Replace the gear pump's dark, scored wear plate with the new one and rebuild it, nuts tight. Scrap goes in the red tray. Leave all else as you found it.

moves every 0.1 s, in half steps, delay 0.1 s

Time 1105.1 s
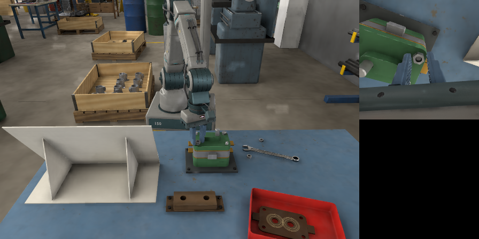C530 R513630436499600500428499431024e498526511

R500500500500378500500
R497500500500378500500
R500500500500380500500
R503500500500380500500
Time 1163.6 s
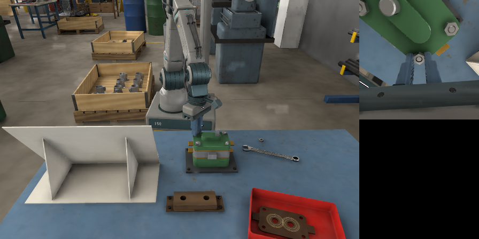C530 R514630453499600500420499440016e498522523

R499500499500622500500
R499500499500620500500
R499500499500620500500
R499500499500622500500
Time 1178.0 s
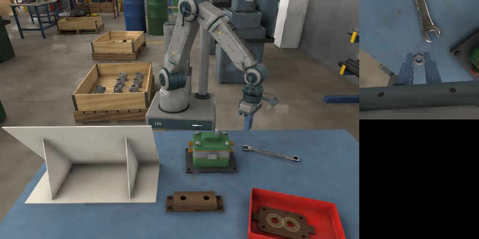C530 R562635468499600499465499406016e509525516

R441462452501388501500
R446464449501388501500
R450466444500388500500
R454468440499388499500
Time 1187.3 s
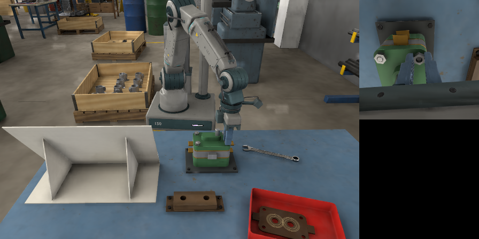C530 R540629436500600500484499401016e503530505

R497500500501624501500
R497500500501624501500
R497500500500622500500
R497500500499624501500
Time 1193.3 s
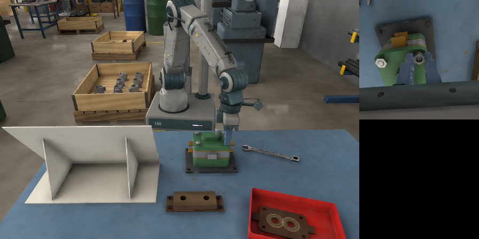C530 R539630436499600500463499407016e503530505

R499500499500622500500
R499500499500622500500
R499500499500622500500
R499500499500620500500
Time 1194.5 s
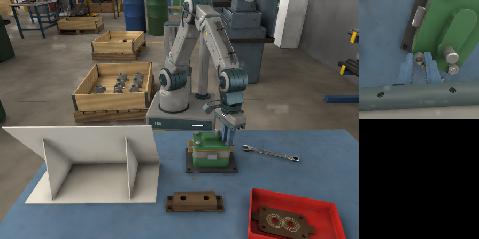C530 R540630436499600500486500599016e518530511

R496500499499622501500
R496500499499620501500
R496500499500612500500
R496500499499574501500
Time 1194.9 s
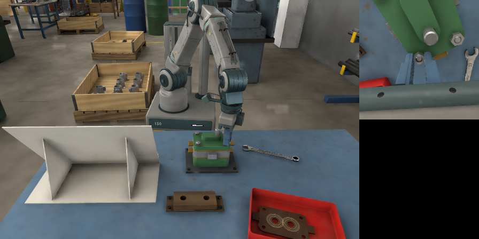C530 R540630436500600500556500583016e523531513

R496500499499530501500
hold
hold
R496500499500498500510
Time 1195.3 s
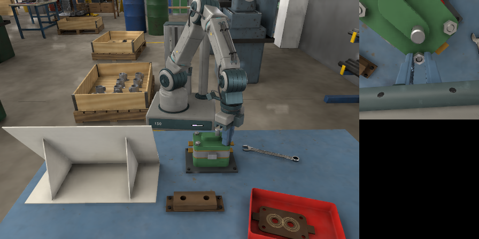C530 R540630436500600500567501574016e524531513

R496500499500498500508
hold
hold
R501500501499474501500
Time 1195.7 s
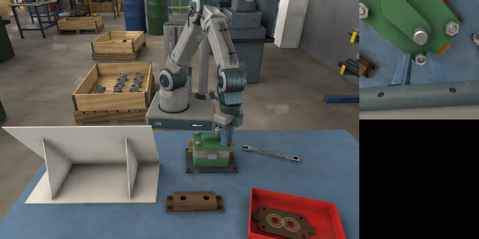C530 R539630436500600500567500574024e523531513

R500500500500428500500
R500500500500392500500
R499500499500380500500
R501500501500378500500
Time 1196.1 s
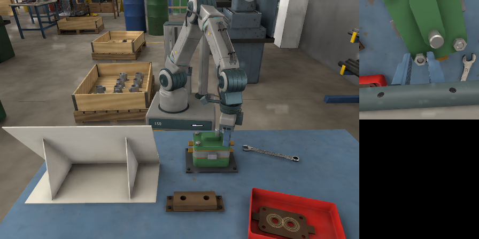C530 R539630436499600499507501600024e519530512

R501498501501378501500
R500498500501378501500
R500500500500380500500
R499500501501380499500
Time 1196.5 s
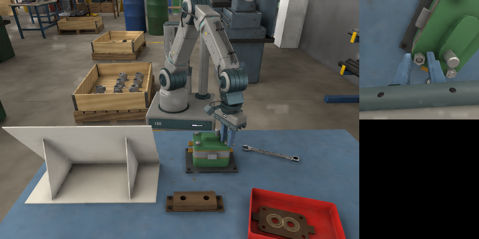C530 R539630436499600500428500570024e514530510

R499500501500380500500
R500500500500378500500
R500500500500378500500
R500500500501380501500
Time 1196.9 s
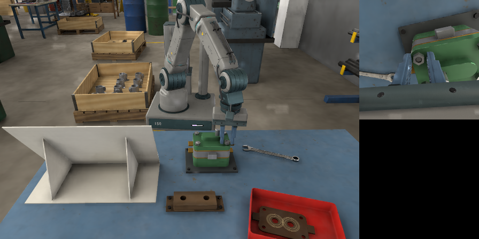C530 R539630436499600499401499489024e509530508

R500500500501380501500
R500500500500378500500
R497500500501378499500
R499500501500380500500
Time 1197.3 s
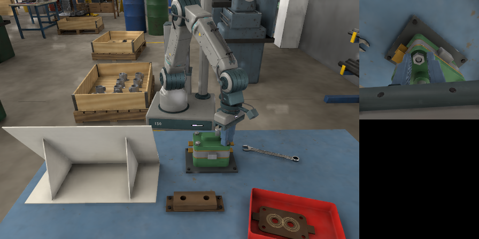C530 R539630436499600500444499417024e505530505

R500500500500380500500
R501500501500378500500
R500500500500378500500
R500500500500380500500
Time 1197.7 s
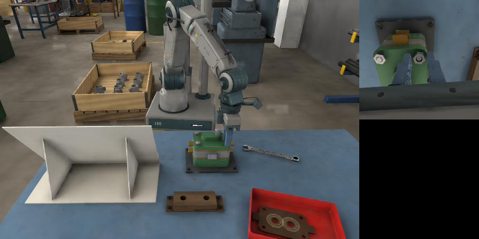C530 R539630436499600499538500407024e500531503

R500500500500380500500e482504490
R500500500500378500500
R500500500500378500500
R499500501500406500476
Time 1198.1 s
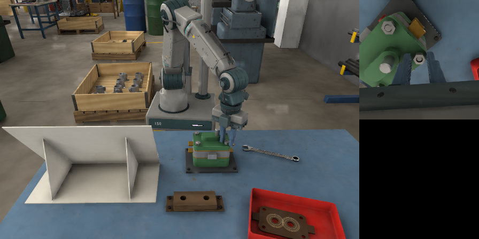C530 R539630436499600499591501459024e495532501

R500500500500452500500
R499500501501486501500
hold
R499500501500526500500
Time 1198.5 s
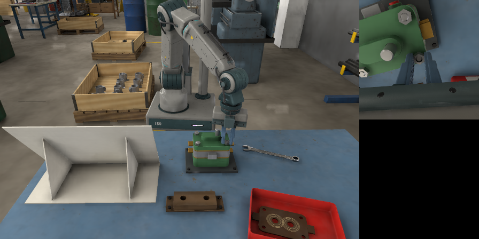C530 R539630436499600499598501480016e494532500

R499500501500574500500
R499500501500608500500
R499500501500620500500
R499500501500622500500
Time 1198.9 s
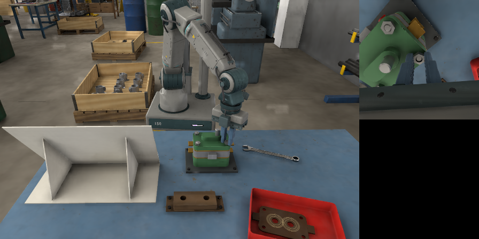C530 R539630436499600499557500418016e498531502

R499500501500622500500
R499500501500622500500
R500500500500622500500
R499500499500622500500
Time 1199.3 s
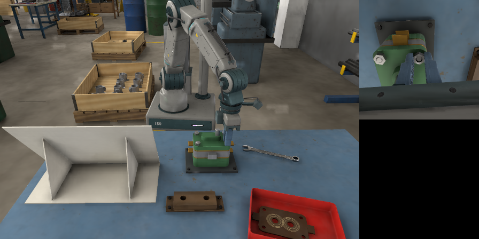C530 R539630436499600499483499401016e503530505

R499500499500620500500
R499500499500620500500
R499500499500622500500
R499500499500622500500
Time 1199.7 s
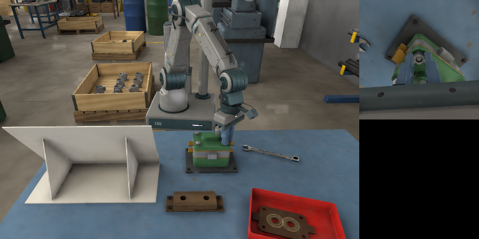C530 R539630436499600500414499449016e507530507

R499500499500622500500
R499500499500620500500
R499500499500620500500
R497500497500622500500
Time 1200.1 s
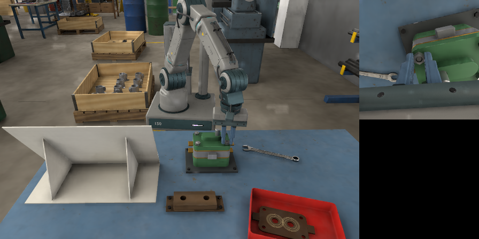C530 R540630436499600500410499543016e512530508

R497500497499622501500
R497500497499622501500
R497500497499620501500
R497500497499620501500
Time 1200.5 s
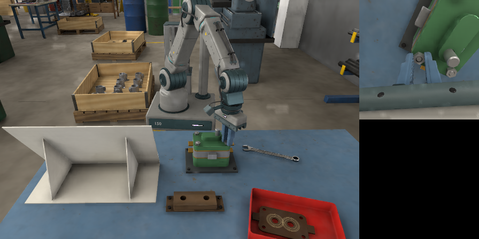C530 R540630436499600500475500597016e517530510

R496500499499622501500
R496500499499622501500
R496500499499622501500
R496500499499596501500
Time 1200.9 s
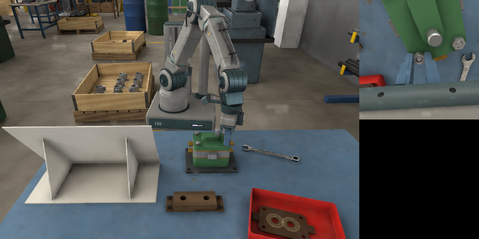C530 R540630436500600500549500587016e522531512

R496500499499548501500
hold
hold
R496500499500500500510
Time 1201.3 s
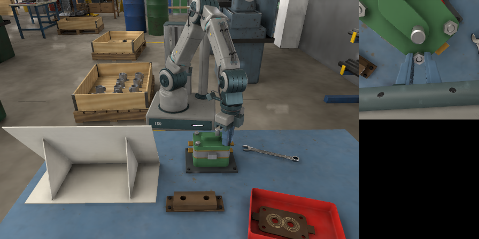C530 R540630436499600500567501575016e523531513

R496500499500500500508
hold
hold
R501500501499490501500
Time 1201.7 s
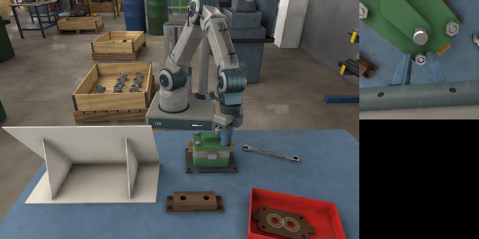C530 R539630436499600500567500574024e523531513

R500500500500450500500
R500500500500408500500
R499500499500384500500
R501500501500380500500
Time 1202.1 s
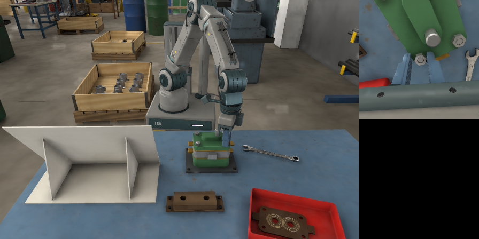C530 R539630436499600499518501598024e519531511

R501498501500378500500
R499498501500378500500
R497500500501378501500
R500500500501380501500e485500492
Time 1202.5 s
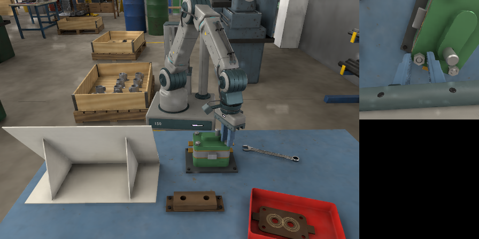C530 R539630436499600499436500577024e514530510

R500500500500380500500
R500500500501380499500
R499500501500378500500
R500500500501378501500
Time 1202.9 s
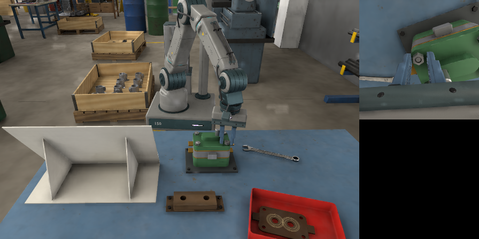C530 R539630436499600499401499489024e510530508

R500500500500378500500
R500500500500380500500
R500500500500380500500
R501500501501380501500
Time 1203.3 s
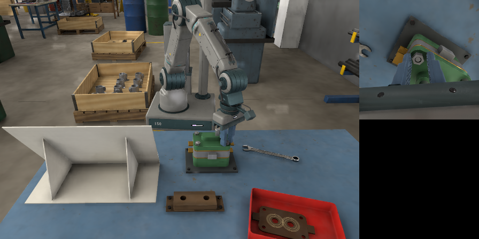C530 R539630436499600499444499417024e506530506

R500500500501378501500
R500500500500378500500
R499498501501378499500
R499500501501380499500
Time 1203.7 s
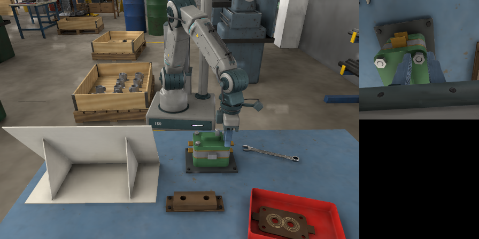C530 R539630436499600500517500401024e501531503

R499500499500380500500
R500500500500380500500
R500500500500378500500
R500500500500386500476
